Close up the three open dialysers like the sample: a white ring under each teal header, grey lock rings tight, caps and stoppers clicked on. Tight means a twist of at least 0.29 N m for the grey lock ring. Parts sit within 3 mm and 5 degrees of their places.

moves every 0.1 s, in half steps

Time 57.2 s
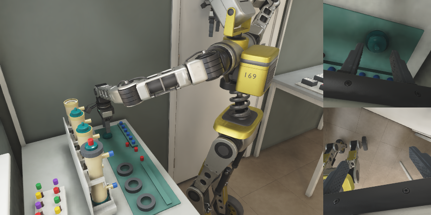C528 R575573603502600507546493588110e645533603 L432674508500600500453500588049e474597454

L500520500
L500530500
L500534500
L501530502
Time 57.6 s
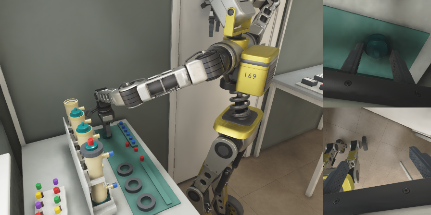C528 R575573603502600507546493588110e645533603 L432681508500600500453500588049e475599456

L500522500
hold
L500504500
hold
L500500500500500500476
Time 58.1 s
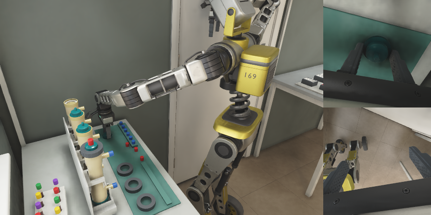C528 R575573603502600507546493588110e645533603 L432683508500600500453500588049e476601457

hold
hold
hold
L500490500
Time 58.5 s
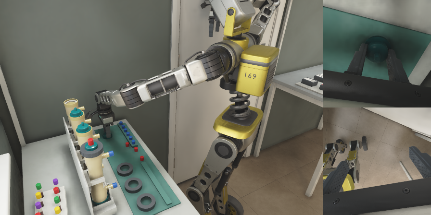C528 R575573603502600507546493588110e645533603 L432683508500600500453500588036e476601457

L500472500
L499446498
L497420495
L493400488
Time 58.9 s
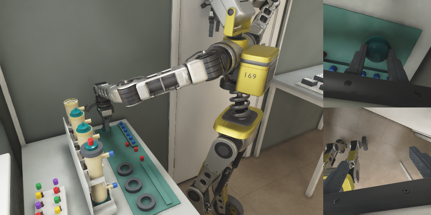C528 R575573603502600507546493588110e645533603 L432669507499600500453500588036e474596453

L490392480498500501500
L487392475498500504500
L487394475496500505500
L486394474498500504500
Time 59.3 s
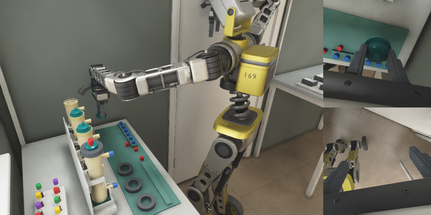C528 R575573603502600507546493588110e645533603 L429649503497600499452500588036e473586445

L486392474498500504500
L484394470498500504500
L477396467496500505500
L464406461
